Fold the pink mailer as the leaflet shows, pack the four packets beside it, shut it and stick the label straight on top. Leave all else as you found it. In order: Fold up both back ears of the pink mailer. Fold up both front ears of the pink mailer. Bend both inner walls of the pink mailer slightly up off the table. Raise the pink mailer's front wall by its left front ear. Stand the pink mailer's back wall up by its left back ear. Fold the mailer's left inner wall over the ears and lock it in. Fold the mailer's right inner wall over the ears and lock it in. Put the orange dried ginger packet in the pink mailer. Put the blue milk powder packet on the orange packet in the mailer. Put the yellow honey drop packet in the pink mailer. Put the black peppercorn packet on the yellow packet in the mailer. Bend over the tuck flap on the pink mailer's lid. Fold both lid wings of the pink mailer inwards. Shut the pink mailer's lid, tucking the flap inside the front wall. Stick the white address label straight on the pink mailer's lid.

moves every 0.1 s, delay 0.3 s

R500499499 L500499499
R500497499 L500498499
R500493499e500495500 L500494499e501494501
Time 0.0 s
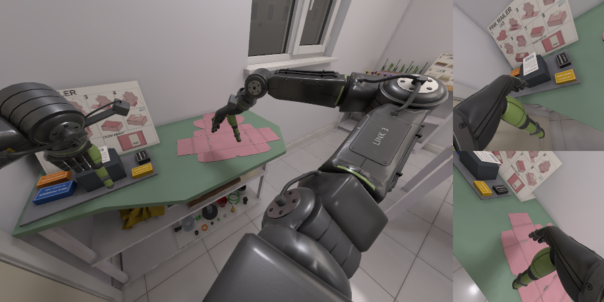C538 R498576374500600500419500559096t515488623i521606624m504606625r487607622l472604602e584526324 L417571318500600499581499441096t515512623i521394624m504394625r487393622l472396602e403534234 E446538

R499488499e500489500 L500488499e501488501
R499483499e500484500 L499482499e501484501
R500479499e500482500 L499479498e501481501
R500474499e500481500 L500475498e502478501
R500476499e500482500 L500477499e502479501
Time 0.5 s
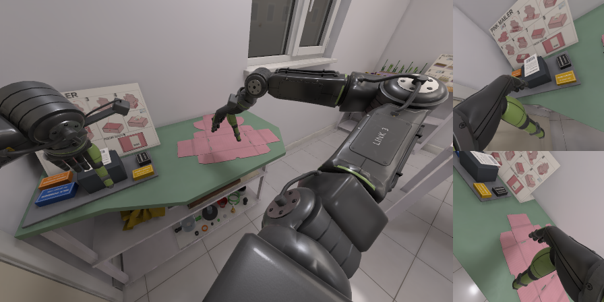C538 R498575374500600500419500559096t515488623i521606624m504606625r487607622l472604602e584526324 L417571318500600499581499441096t515512623i521394624m504394625r487393622l472396602e403533234 E446538

R500481498e500483500 L500481499e501482502
R500482499e500483501 L500482499e501483501
R499481499e500482501 L500481499e501482501
R499479499e500481500 L500480499e501481501
R500480498e500482500 L500480498e501481501
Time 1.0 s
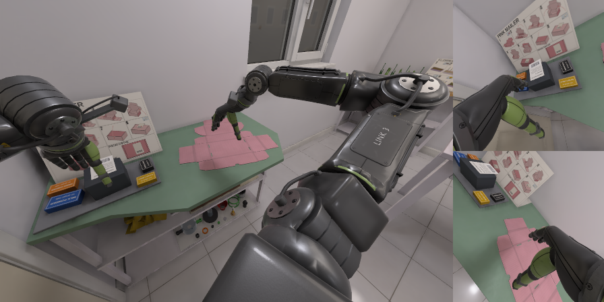C538 R498574374500600500419500559096t515488623i521606624m504606625r487607622l472604602e584526323 L417569318500600499581499442096t515512623i521394624m504394625r487393622l472396602e404532234 E446538

R500480498e501482500 L500481498e501481501
R500481499e501481500 L500481499e501481501
R500480499e500481500 L500480499e501481502
R500480499e500481500 L500480499e501481501
R500480498e500482500 L500481498e501482501
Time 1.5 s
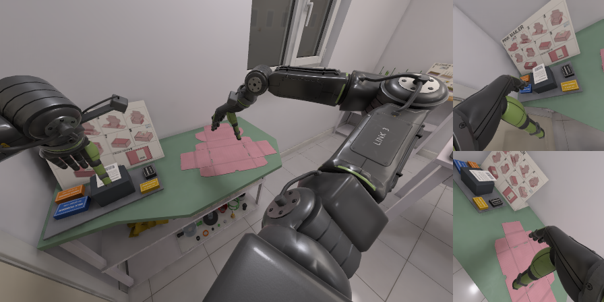C538 R498574374500600500419500558096t515488623i521606624m504606625r487607622l472604602e584526323 L417569318500600499581499441096t515512623i521394624m504394625r487393622l472396602e404532234 E446538

R500479498e501483500 L500480498e501481501
R500479498e501482501 L500479498e501481501
R500479499e500480501 L501478499e501480502
R500477499e500478500 L501478499e501478502
R500478499e500479500 L500479499e501478501
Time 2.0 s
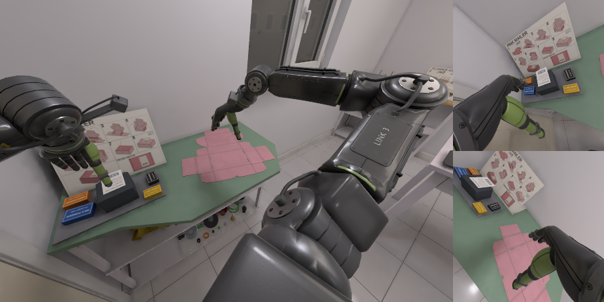C538 R498574374500600500419500559096t515488623i521606624m504606625r487607622l472604602e584526323 L417569318500600499581499442096t515512623i521394624m504394625r487393622l472396602e404533234 E446538

R500478498e500479500 L500478498e501479501
R500480498e500480500 L500480498e500481501
R500484498e500480500 L500484498e500483501
R500490498e500487500 L500490498e500489501
Le501496502
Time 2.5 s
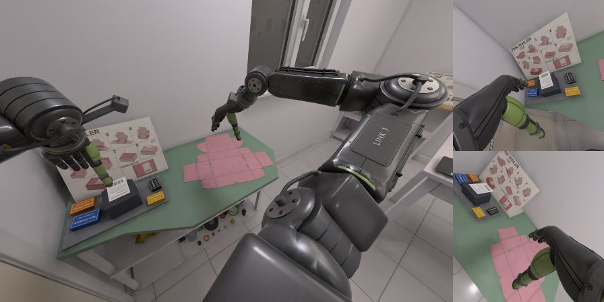C538 R498574374500600500419500559096t515488623i521606624m504606625r487607622l472604602e584526323 L417570318500600499581499441096t515512623i521394624m504394625r487393622l472396602e404533234 E446538

R501498499
hold
hold
hold
B500499499
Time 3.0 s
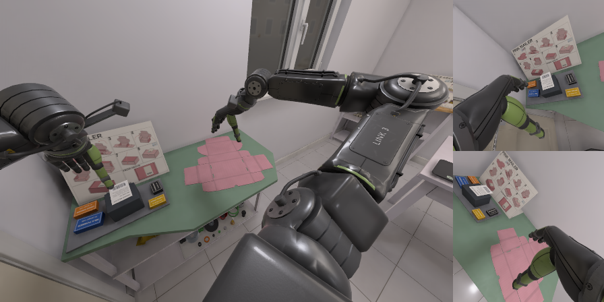C538 R498576374500600499419500558096t515488623i521606624m504606625r487607622l472604602e584526323 L417571317500600499581499441096t515512623i521394624m504394625r487393622l472396602e403534234 E446538

B503496493
B508489482
B513482469
B517475457
B521468447
B524462438
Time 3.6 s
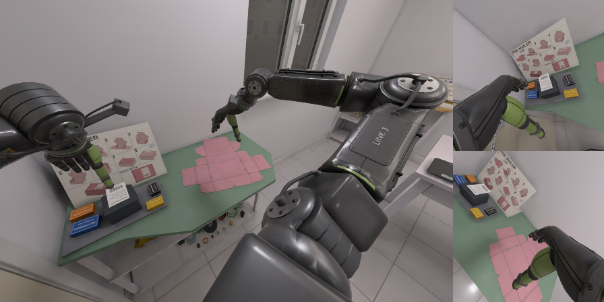C537 R499575375500600500419500559096t515488623i521606624m504606625r487607622l472604602e586526326 L417571318500600500581499442096t515512623i521394624m504394625r487393622l472396602e404534239 E446538

B525459433
B527457428
B529455424
B528455425
B528455426
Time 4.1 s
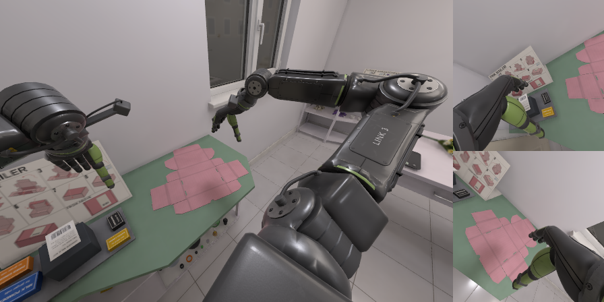C538 R499576375500600499419501559096t515488623i521606624m504606625r487607622l472604602e588526324 L417571318500600499581499441096t515512623i521394624m504394625r487393622l472396602e405533241 E446538

B527457430
B524461436
B521466443
B519471451
B515478463
